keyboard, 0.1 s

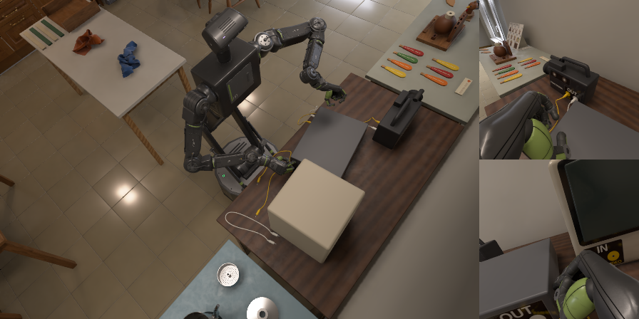R 80 1429 752, 77 51 38, 52 -15 -84, 0, tips 21 44 80, 17 49 125, 6 44 75, -10 41 66, -22 39 60. L 315 1290 986, 21 82 -53, -93 0 -37, 12, tips 18 -28 107, 18 -66 108, 7 -44 74, -10 -40 66, -21 -39 59. Base. Camera 1501, -12 87 48, 99 14 0

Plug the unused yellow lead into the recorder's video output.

L> x1
